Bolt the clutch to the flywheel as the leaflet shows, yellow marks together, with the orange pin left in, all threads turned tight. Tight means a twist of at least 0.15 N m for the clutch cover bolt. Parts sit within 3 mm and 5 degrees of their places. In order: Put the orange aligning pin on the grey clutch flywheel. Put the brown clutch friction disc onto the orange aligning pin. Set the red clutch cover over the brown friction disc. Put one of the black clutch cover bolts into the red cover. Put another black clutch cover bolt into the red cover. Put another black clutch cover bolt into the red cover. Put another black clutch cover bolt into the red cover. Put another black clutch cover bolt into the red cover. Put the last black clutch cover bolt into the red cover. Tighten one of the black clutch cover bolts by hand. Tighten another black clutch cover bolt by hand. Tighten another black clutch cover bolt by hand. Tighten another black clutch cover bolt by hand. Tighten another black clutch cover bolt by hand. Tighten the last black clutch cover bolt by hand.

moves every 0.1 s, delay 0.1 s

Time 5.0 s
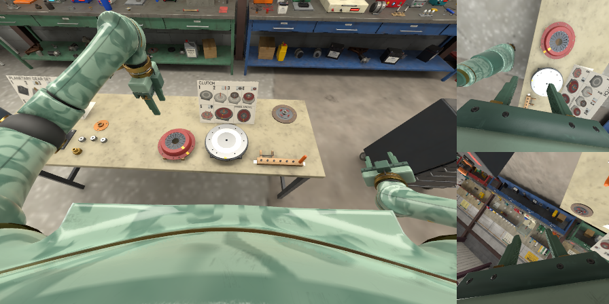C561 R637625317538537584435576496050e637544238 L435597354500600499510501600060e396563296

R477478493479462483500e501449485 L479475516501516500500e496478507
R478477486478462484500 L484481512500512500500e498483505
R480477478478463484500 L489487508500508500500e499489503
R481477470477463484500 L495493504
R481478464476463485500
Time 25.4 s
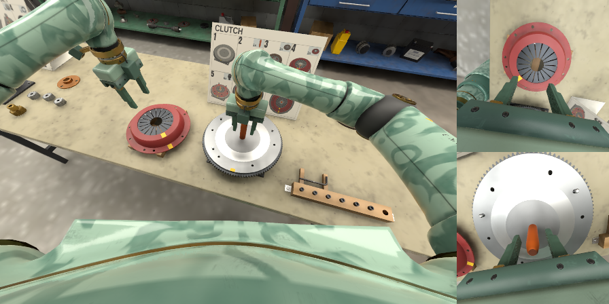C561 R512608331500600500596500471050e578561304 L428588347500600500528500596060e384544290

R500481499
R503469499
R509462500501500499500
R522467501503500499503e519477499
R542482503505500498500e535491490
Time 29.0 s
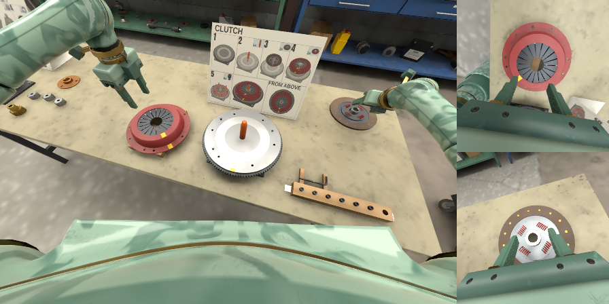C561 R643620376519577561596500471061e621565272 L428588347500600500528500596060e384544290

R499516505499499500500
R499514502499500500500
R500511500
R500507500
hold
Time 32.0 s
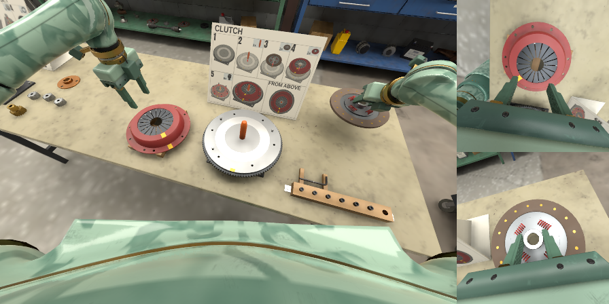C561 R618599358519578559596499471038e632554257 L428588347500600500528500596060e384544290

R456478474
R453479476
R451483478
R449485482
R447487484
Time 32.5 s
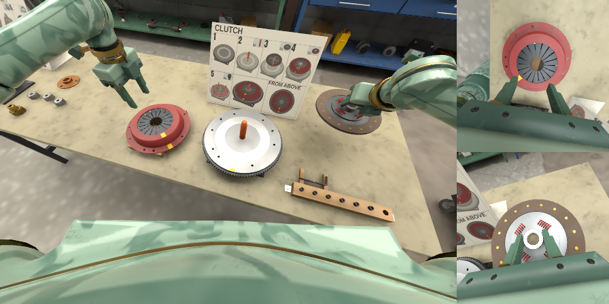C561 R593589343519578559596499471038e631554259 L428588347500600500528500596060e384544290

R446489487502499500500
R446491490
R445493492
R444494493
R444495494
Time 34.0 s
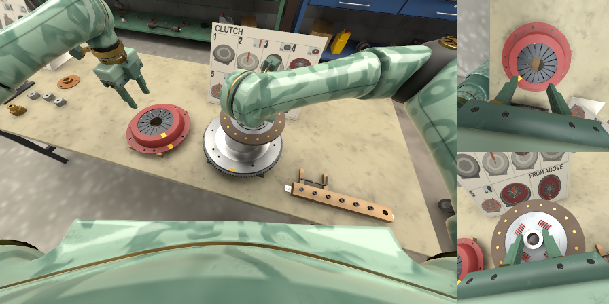C561 R515587332519577561596499471038e574539309 L428588347500600500528500596060e384544290

Re497499501
hold
R500497498
hold
hold
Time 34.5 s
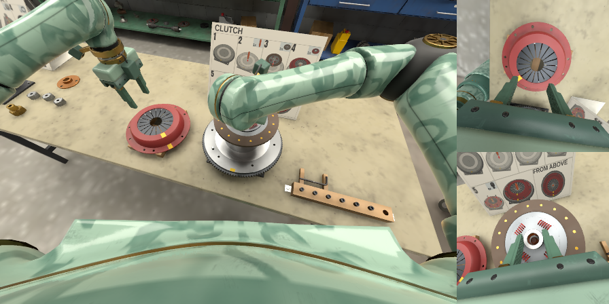C561 R512587332519577561596500471038e573538309 L428588347500600500528500596060e384544290

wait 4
R500497498
hold
hold
hold
R499502501
R499508503500500501500
R499512502
R500513500
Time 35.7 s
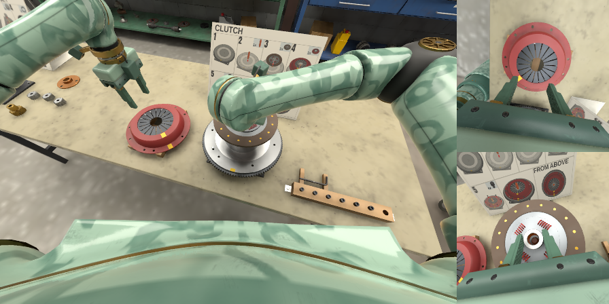C561 R512590333518577561596500471038e574542309 L428588347500600500528500596060e384544290

R500513499
R500515499
R500519499
R500524499
R500526498
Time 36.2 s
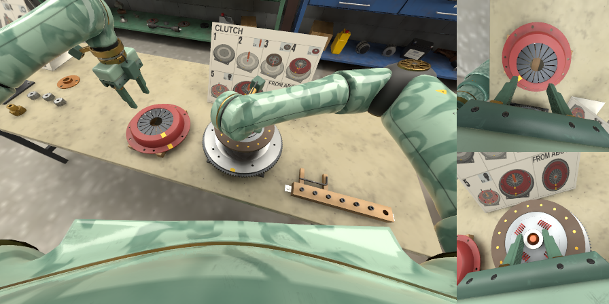C561 R512598333518577561596501471038e573548308 L428588347500600500528500596060e384544290

R500525498
R500519498
R500512499
R500507499
R500506499
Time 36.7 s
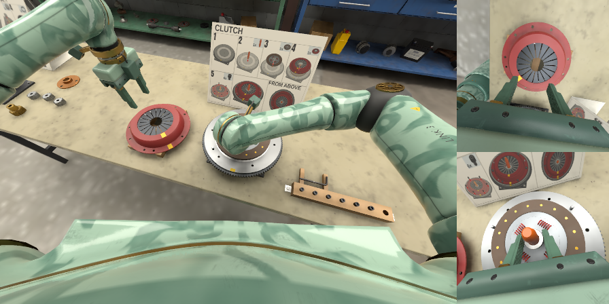C561 R512611333518577561596500471038e573557306 L428588347500600500528500596060e384544290

R500503499
R500500499
hold
hold
R500498499
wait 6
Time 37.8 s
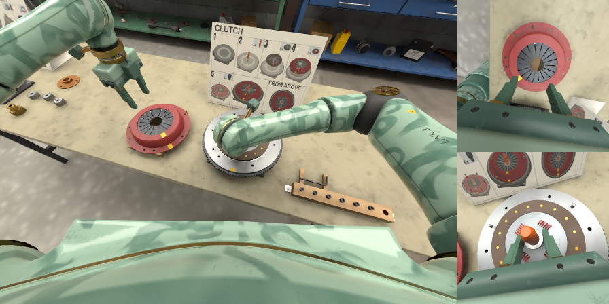C561 R512612333518577561596500471038e573558306 L428588347500600500528500596060e384544290

hold
R500499499500500500522 L497499494502503499503
L493498489503507497507
L488497483505511495500
R500498499 L486497480506513494506
R500488499 L483497475508516493500
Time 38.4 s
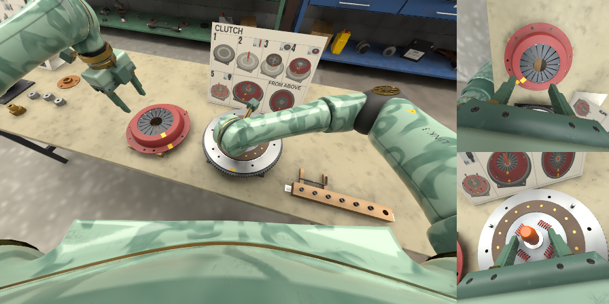C561 R512612333518577561596500471060e573558306 L424587341506600506541492591073e377546281

R501475500 L481496471509519491508
R500463500 L477495466510522490500
R499456500 L475495462511524489504
R497455499 L475494461511524489500
R493458499499499501505 L476494463511523490500
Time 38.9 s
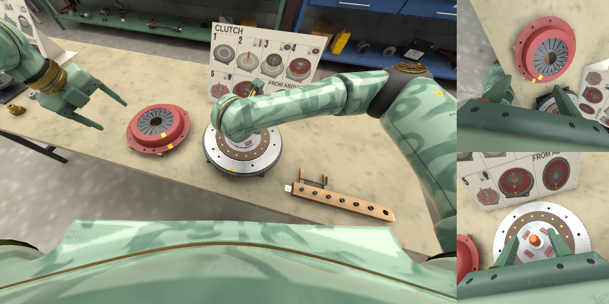C561 R512594333518577561596500471060e573544309 L412585323529594518569467565085e362540250

R487470500495494504500 L479494467510521491500
R481484500490489507506 L481495472509518492500
R472495500486485510500e503525497 L485496476507515493500
R463498499483482512509e497531497 L487497481505512494500
R456499498481478514500 L491498486504509495500
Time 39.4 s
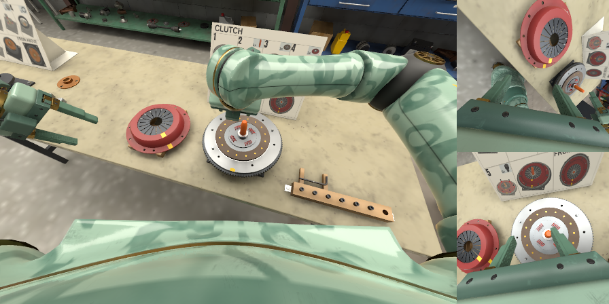C561 R499585333496588547599510491080e573547309 L403583309547586520578449536085e361525228

R451498497480476516505 L493498490503506497500
R452498497480477517500 L497499494501503499500
R454497496481478516500
R460497496483480514500e472518496
R466497497485483512500
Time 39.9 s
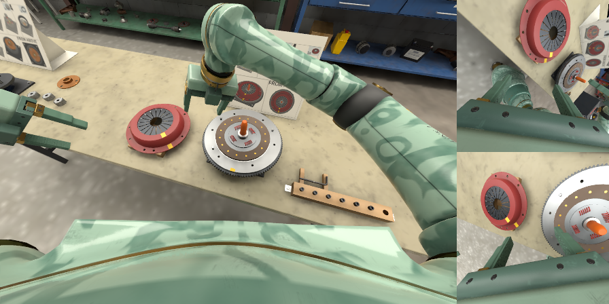C561 R478584331463592509592535519085e565557308 L402583306550584519579446530085e362524225

R472498497488486510500
R478498497491489508500
R484498497493492506500
R489498498495495505500
hold
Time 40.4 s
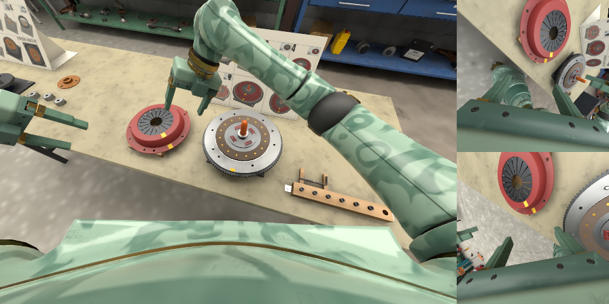C561 R466583330451585483580552529085e553561306 L402583306550584519579446530085e362524225

R499500500500499501500
R500500500
hold
hold
B500505495
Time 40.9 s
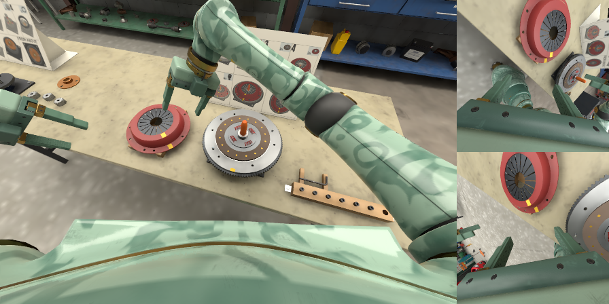C561 R465583330449584481579554530085e551561306 L402583306550584519579446530085e362524225

B501512486
B501521477
B502529468
B503537460
B503543453
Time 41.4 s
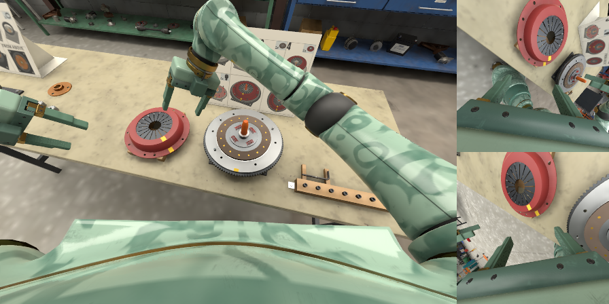C561 R465583330449584481579554530085e551561306 L402583306550585519579447530085e362524225

B504547449
B504549447
B504550446
B504548447
B504545450
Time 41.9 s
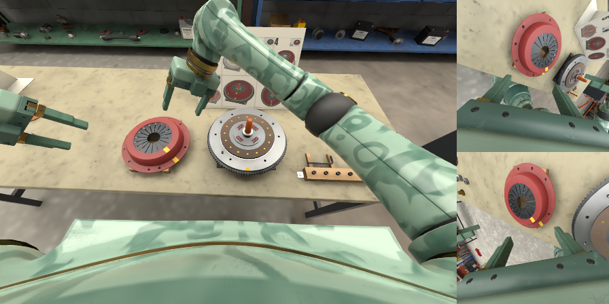C561 R465583330449584481579554530085e552561306 L402583306550584519579446530085e362524225

B504540456
B503534463
B502527471
B501518481
B500509491
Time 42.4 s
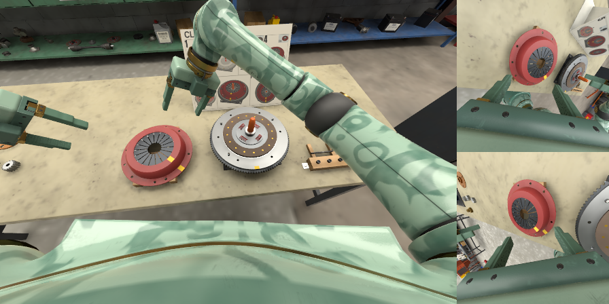C561 R465583330450584481579554530085e552561306 L402583306550584519579446530085e363524224

hold
hold
hold
hold
R499510499 L501510500
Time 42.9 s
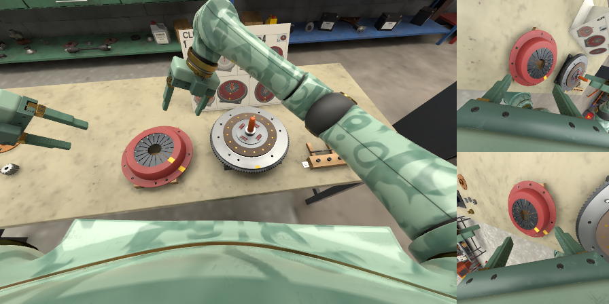C561 R465583330449584481579554530085e551561306 L402583306550584519579446530085e362524225

R499521499 L502521500
R499529499 L503529501
R498532499 L503532501
R498534498 L503535501
R498534498 L503535500500501500500
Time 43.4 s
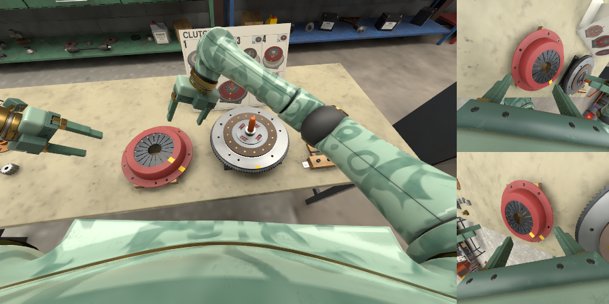C561 R464596330450584481579554530085e551567304 L403596307550584519579446530085e361526228

R498533499 L503533500
R498532499 L503532501
R498525499 L502525501
R499518499 L502518500
R500510499 L501510499
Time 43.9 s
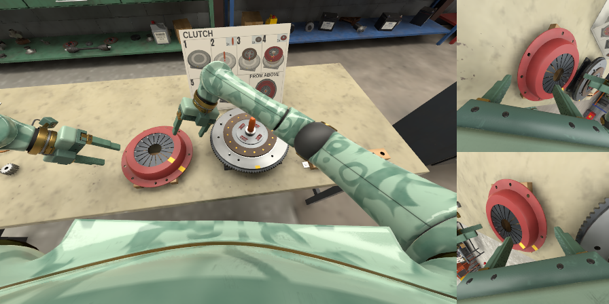C561 R463613329450584481579554530085e549576299 L404613307551584518579446529085e361532235

hold
hold
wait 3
R495505499500501499500 L504506502
R491511498499501499500 L507512504
R489515497499500498500 L508514504
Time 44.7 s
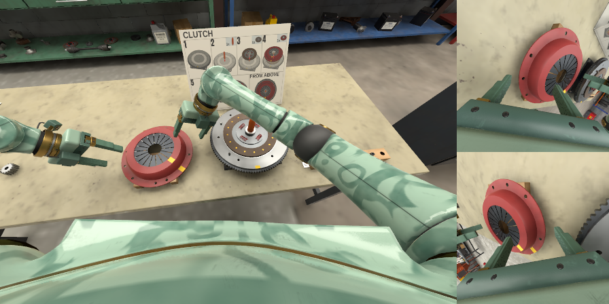C561 R462614329450584481579554529085e548577298 L405614308550584519579446529085e360533236

R490515497 L508513503
R491512497 L508512502
R493511497500500500500 L507511502
R494511498 L506510502
R494510498 L506509502
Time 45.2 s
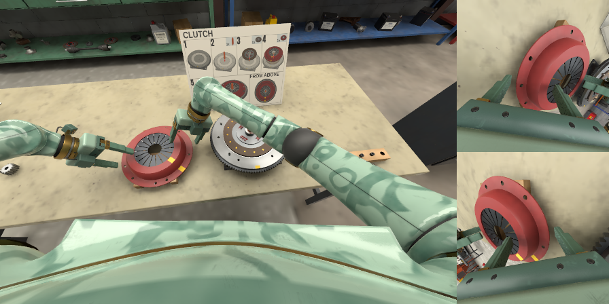C561 R457621327452585480580552529085e542578296 L409621309551584519579446529085e361538240

R496506498 L504505501
hold
hold
R501499500500500500473 L500499500500500500473
hold
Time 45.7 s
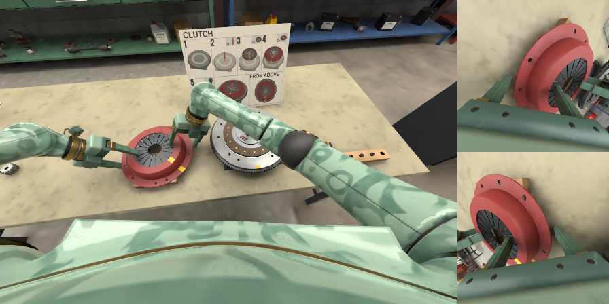C561 R455624327452585480580552529085e540578295 L410624310550584519579446529082e361540242

hold
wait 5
R499500500 L502500500
R497499499 L503499501
R496493499 L504493501
R496485499 L504485501
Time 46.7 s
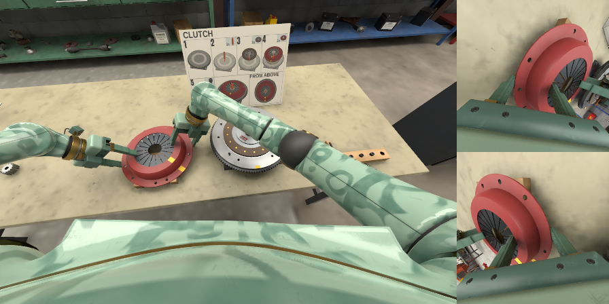C561 R455624327451585480580553529070e540578295 L411624310551584519579446529070e361540242

R496473498 L504473501
R497463496 L505463500
R499457496 L507457499
R501456497 L509456501
R507457498501502500500 L514457505501503499500
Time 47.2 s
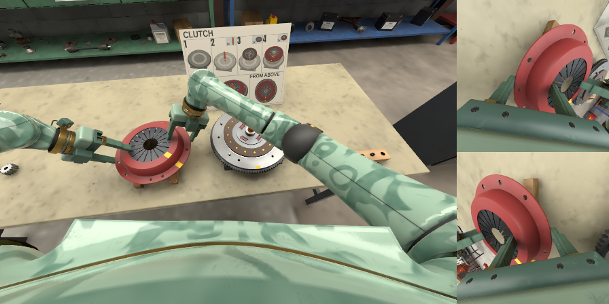C561 R456613326452585480581552528070e542574298 L411613310550585518579447531070e361535238

R516460497500505501500 L522460508501506499500
R527465496500508501500e530496507 L532465511502509499500
R534470495500509501500 L539471514502511498500
R537474495500510501500 L542475515502513498500
R537476495500510502500 L543476515501513498500
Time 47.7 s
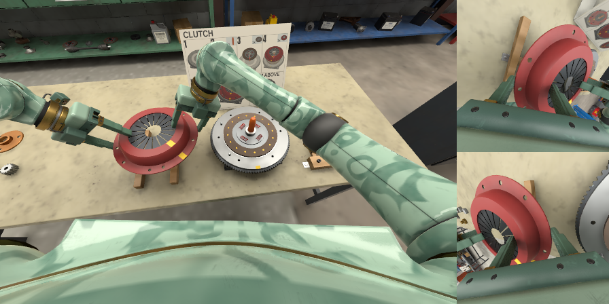C561 R467598326451586486584551519070e556571302 L421597314550586513582448523070e361537243

R538477495500510502500 L544476515501513498500
R538477495500510502500 L546477515502512497500e515514543
R538479495500510502500e537495495 L546479515502512497500
R537481495500511502500e537496492 L546481514501512497500
R537484495500511502500e537496489 L547484514501513497500
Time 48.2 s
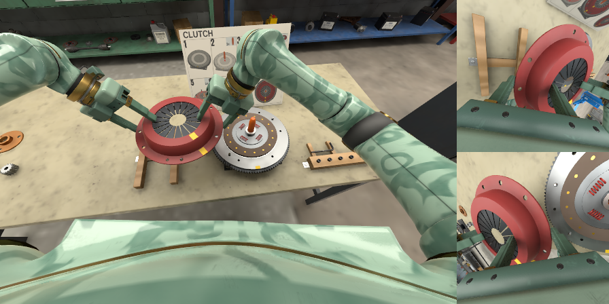C561 R490589325449586497586551500070e582569299 L443588323551586501586449503070e370548269

R538485495500511502500e537495487 L549485515501513496500
R538488494500512502500e537496484 L550488515501514497500
R538491494500512502500 L550490515501514497500
R537492495500512502500 L550492514501514497500
R537493496500512502500 L551492514501513497500
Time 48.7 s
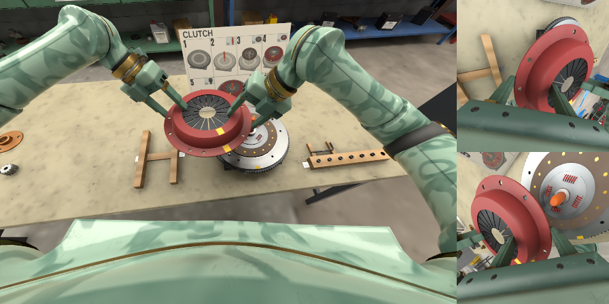C561 R512586323450586509584551481070e602567290 L465586333550586489584449484070e388551291

R536493496501512502500 L551492513500513497500
R536493496501512502500e529496474 L551492513500514497500
R536494497501513501500 L552492513500514497500
R534496497501512501500 L550494512501513497500
R528503498501511501500 L543501509501511498500
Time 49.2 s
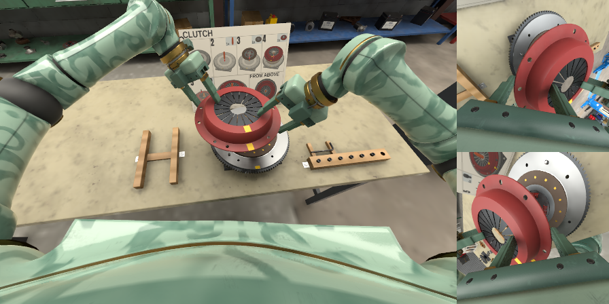C561 R532586322452586520577551463070e618564276 L488586342547585477578448465070e413551306

R520511498500508501500 L534509505500508498500
R510518499500505501500 L522516501500505498500
R503521500 L512520498
R498523500 L506522496e504512497
R497523499 L505522495
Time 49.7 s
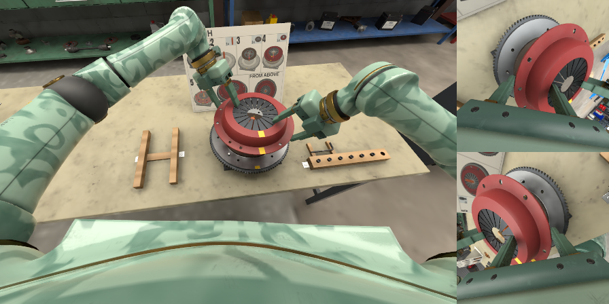C561 R540596322454585524573552456070e622567267 L499596346545585473574448457070e424556308

R497520499 L505519495
R498516499 L505515495
R497507500 L505505496
hold
hold
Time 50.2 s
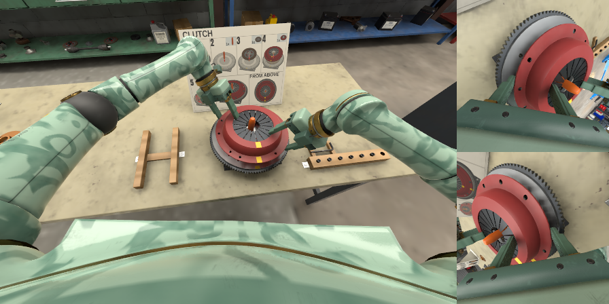C561 R540609321454585524573552456070e621572263 L499609345545585473574448458070e425562306

hold
L505492496
hold
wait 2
R496495502502501500500 L503493497501500498500
R495497503 L502495498
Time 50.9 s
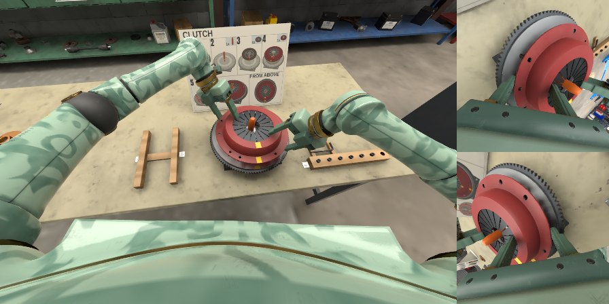C561 R540609321454586524573552456070e621572263 L499609345545585473574448458070e425562306

R494497503502500500500e495507503 L502496498501500498500
R495497503502500500500 L502496498502500497500
R496498502 L503496497
R496499501 L504497496
R497499500 L505498496
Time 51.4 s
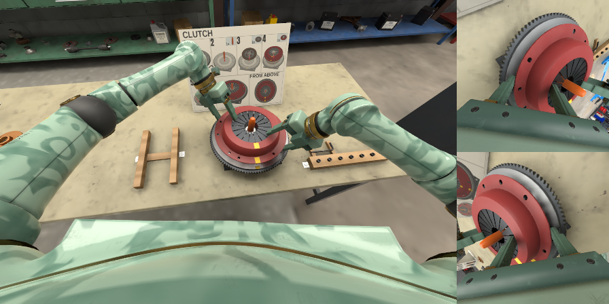C561 R539611323455585526575552458070e619575263 L498611346546585476574448457070e424564305

R497499500 L505498496
R497501500 L505500496
R497503501 L505502496
L505503497
hold
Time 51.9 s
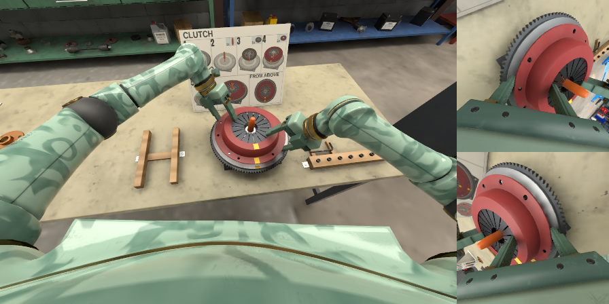C561 R540612323455585526575552458070e619576264 L498612347546585476574448457070e425564306

hold
R498503500500501501510 L504502497499501498510
R499503499500501501513 L503502498499501498513
R503505497 L499504500
L497505501
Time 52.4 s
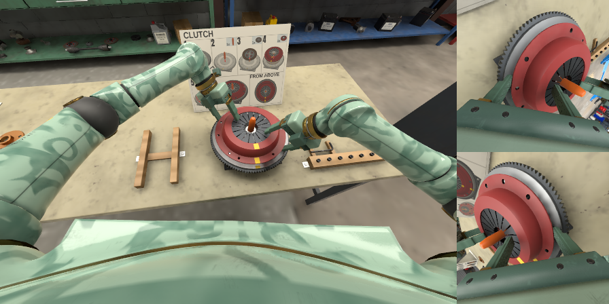C561 R539611324455585527574553459080e619576264 L499611347547585475573447457081e425564306

R505505496 L496505502
R507503495 L495503502
R511495492 L491494505
R514485490 L486485507
R515478492500499499500 L484477506501500501500
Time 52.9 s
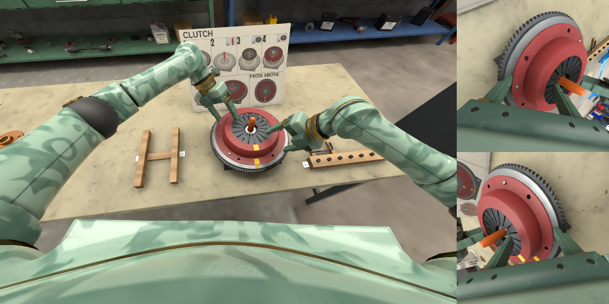C561 R541611322454585527573553458083e621574262 L497610347548584474573446457083e424564306

R516480493500497498491 L481476505501498502492
R515488494500492495500 L481483503500493504500
R514495495500487493489 L480490503499488506489
R515500496500482491500 L475495502499483508500
R518504495500479489485 L469496501499480510486
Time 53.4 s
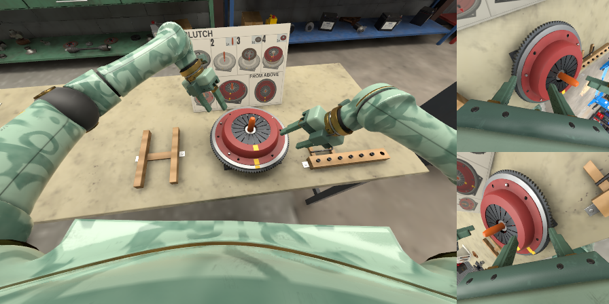C561 R549603319457588521582548469063e627565260 L487601350544587480581451467064e414557305

R523506495500475487500 L462495500499476513500e469483492
R527507495501472485484 L458495500498473514484e469480491
R529508494501471484500 L455495500498472515500e471479490
R529508495501470484500 L453496500498471515496
R528508495500471484500 L455495499498472515500
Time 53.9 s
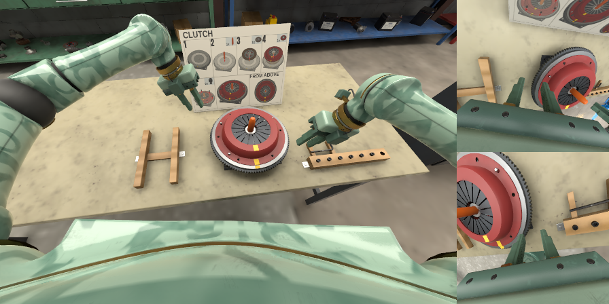C561 R563607316474596506596525513032e627562262 L466599350528596495596473510030e398548300

R526507496500473485500 L458496499498474514500
R522507497500477487500 L464496499499478512500
R519508497501480489497 L468496498499481511500
R516509497501484491497 L474496498499484509500
R514511497500488493500 L479497499499487507500
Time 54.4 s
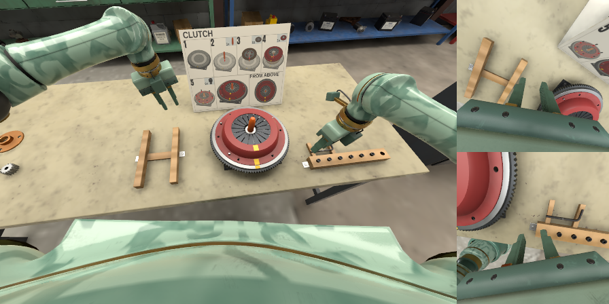C561 R575611315495600500584504554029e627561263 L446597349507600501587494550030e392541296

R513517496500494496500 L485498499499491505500
R513524495 L490499499499494503500
R511524494e502509486 L495499499500497502500
R508520495 L498499500500499501500
R504512497
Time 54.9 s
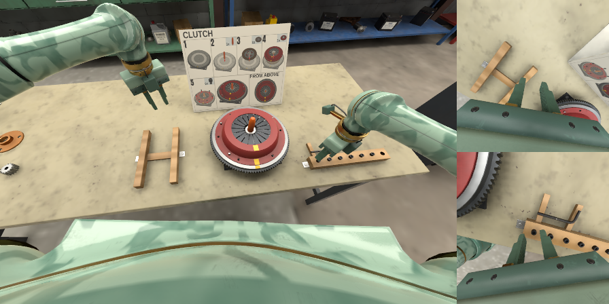C561 R581621312500600500580500560029e628565258 L440596349500600501580500560030e390539296

L500500500
hold
hold
hold
R498503501
R496506503
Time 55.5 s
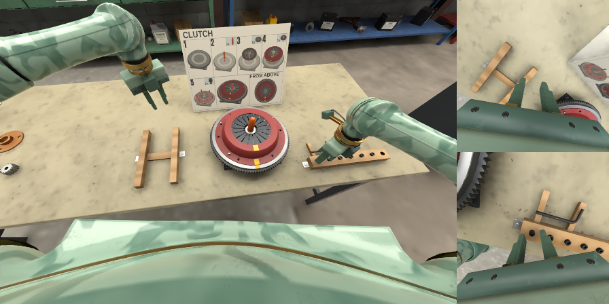C561 R582623312500600500580500560029e628565257 L440596349500600500580500560030e391539296

R497508502
R499508501500500500471
hold
hold
hold
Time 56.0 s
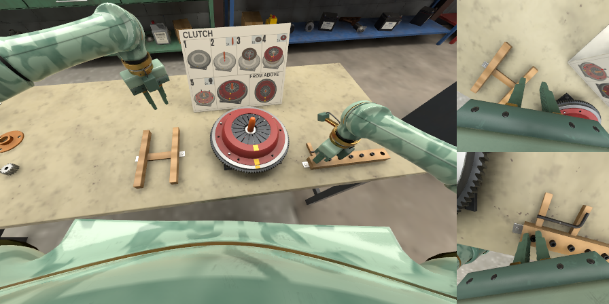C561 R581627313500600500580500560012e627567258 L440597349500600500580500560030e391539296

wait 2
R500498500
R500488500
R498477500
R493472503
R486471508
R476469515
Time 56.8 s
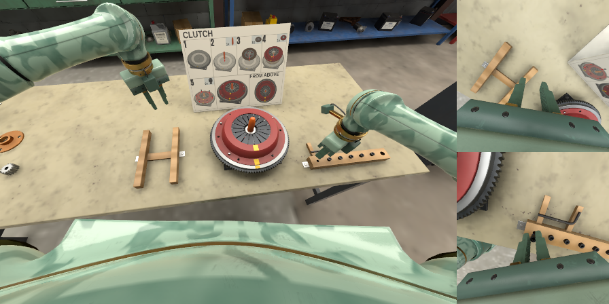C561 R578616315500600500580500560012e627564262 L440596349500600500580500560030e391539296

R466467521
R459471527
R455478532
R453487537
R452494539e454504543
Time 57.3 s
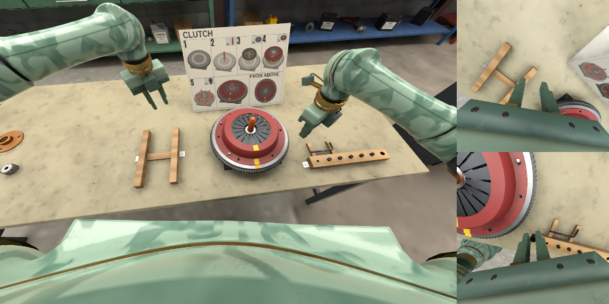C561 R559604327500600499580500560012e616562280 L440597349500600500580500560030e391539296

R451497540e450505538
R451498539e447503533
R450498538
R448500534
R445500529
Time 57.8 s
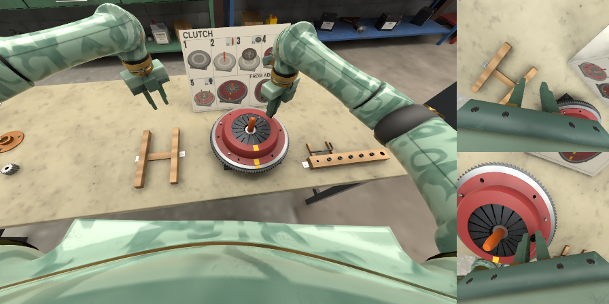C561 R530603349500600498580501560012e583562303 L440597349500600500580500560030e391540296

R444499525
R444499520
R447500517
R459508512
R471516508
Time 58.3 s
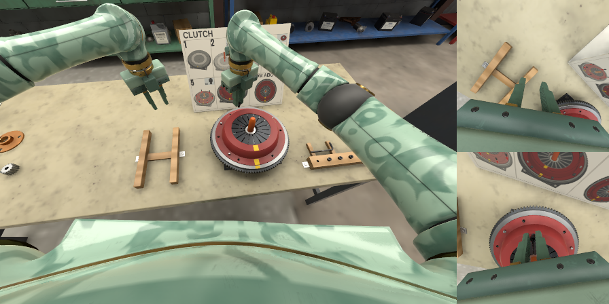C561 R504603359501600499580500560012e552557308 L440597349500600500580500560030e391540296

R486521505
R496521502
R501515500
hold
hold
